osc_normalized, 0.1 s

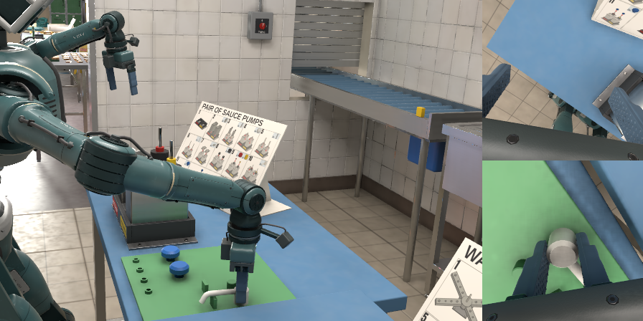R 478 -430 32, 0 0 -100, -40 -92 0, 30. L 367 413 317, 15 6 -99, 43 -90 1, 107. Base. Camera 97 -1418 623, 33 90 -28, 94 -34 4

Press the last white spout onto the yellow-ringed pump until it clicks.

[0.000, 0.000, 0.056, 0.000, 0.000, 0.000, 0.66, 0.000, 0.000, 0.000, 0.000, 0.000, 0.000, -0.95, 0.000, 0.000, 0.000]
